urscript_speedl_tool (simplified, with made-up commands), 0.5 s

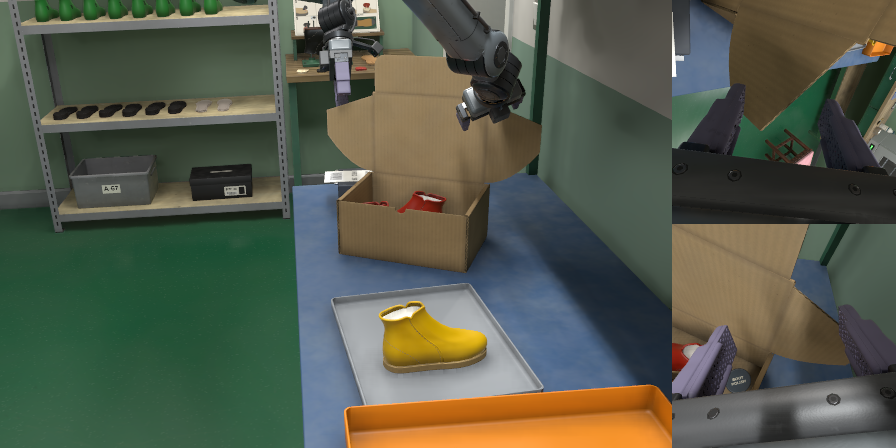R 283 367 1386, 13 53 84, 93 -36 9, 94. L 2 376 1574, 4 74 -67, 5 -67 -74, 68. Base. Camera 653, -1 39 92, 100 4 0

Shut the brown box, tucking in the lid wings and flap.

right: speedl(in_tool([0.002, 0.011, -0.003, 0.07, 0.08, -0.08]), a=5)
right: rq_move(1)
left: speedl(in_tool([0.002, 0.002, 0.006, 0.01, -0.03, 0.02]), a=5)
left: rq_move(71)
set_base([0.000, 0.000, 0.000])
